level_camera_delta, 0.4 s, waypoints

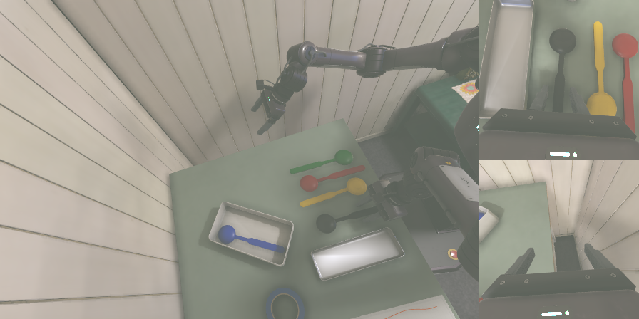R -87 748 557, -66 74 -12, -18 0 98, 100. L 234 856 217, -47 87 -11, -22 0 97, 42. Camera 879, -18 87 46, 98 20 0

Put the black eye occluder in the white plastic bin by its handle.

R500500500 L497509500500500500500
